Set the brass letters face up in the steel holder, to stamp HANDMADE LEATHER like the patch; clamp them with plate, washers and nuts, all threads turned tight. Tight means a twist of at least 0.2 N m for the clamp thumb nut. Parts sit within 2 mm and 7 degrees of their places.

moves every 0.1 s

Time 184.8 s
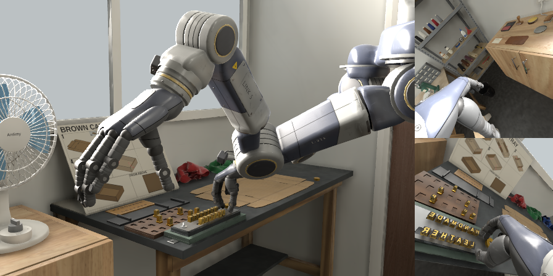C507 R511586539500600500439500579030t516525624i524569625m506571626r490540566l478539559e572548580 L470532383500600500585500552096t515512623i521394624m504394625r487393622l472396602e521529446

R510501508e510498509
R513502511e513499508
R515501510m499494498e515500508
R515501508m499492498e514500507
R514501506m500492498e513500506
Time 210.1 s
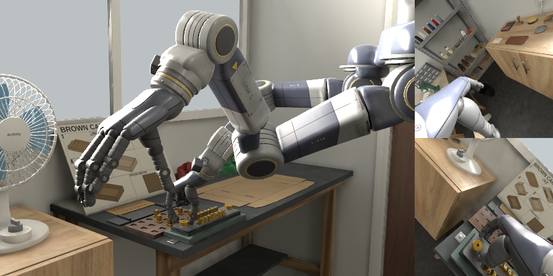C507 R480586508501600500409501542031t512522625i523567625m506569625r490541566l478539559e537508565 L470532383500600500585500552096t515512623i521394624m504394625r487393622l472396602e521529446

R494500481i500503501e492499484
R497500479t504505499
R504500482t503505499
R515501486t501501500
R515501495
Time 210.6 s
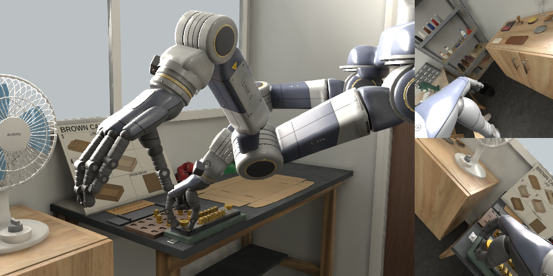C507 R483586499500600500409500542029t516525624i523569626m506569625r490541566l478539559e534509557 L470532383500600500585500552096t515512623i521394624m504394625r487393622l472396602e521530446

R508501506t499499500
R504501513
R506501517e505496512
R509501517m498495499e506495514
R510501515m498492498e506496513
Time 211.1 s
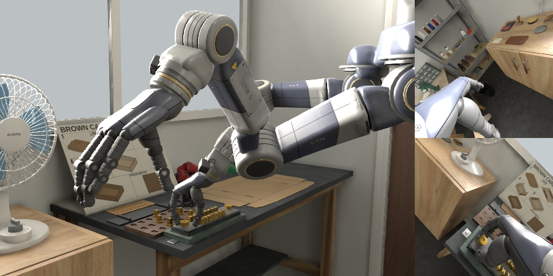C507 R484586505500600500409500541033t515525624i524573626m506573626r490541566l478539559e536508563 L469532383500600500585500552096t515512623i521394624m504394625r487393622l472396602e521529446

R510502512i500498499m499492498
R511502510i499494499m500495499
R506501508i499492498m501500500
R496501508i499490498m500502501
R488501504i499491498
